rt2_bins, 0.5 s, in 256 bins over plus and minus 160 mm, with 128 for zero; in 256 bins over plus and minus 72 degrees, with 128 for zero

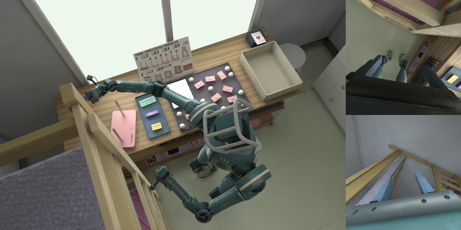R 606 -565 625, 98 9 18, 20 -58 -79, 62. L 411 -66 223, 0 0 -100, 0 -100 0, 110. Base. Camera 452 250 1800, -17 -37 -91, -84 53 -6

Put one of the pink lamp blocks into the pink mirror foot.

0 83 79 170 149 96 113 111 128 128 128 128 128 128 0 128 128 128
